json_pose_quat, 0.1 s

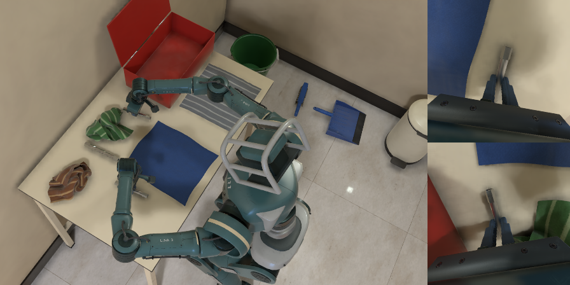R 654 -130 15, 17 2 -98, -16 99 -1, 11. L 468 169 14, 1 0 -100, -13 99 0, 14. Base. Camera -59 686 1758, 18 -44 -88, -86 -50 7
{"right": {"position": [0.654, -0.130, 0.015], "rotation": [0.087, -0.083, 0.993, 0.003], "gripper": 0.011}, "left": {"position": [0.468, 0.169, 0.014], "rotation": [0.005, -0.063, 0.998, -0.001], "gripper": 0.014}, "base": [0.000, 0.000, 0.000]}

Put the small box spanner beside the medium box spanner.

{"right": {"position": [0.654, -0.130, 0.020], "gripper": 0.000}, "left": {"position": [0.468, 0.169, 0.022], "rotation": [0.005, -0.074, 0.997, -0.001], "gripper": 0.000}}
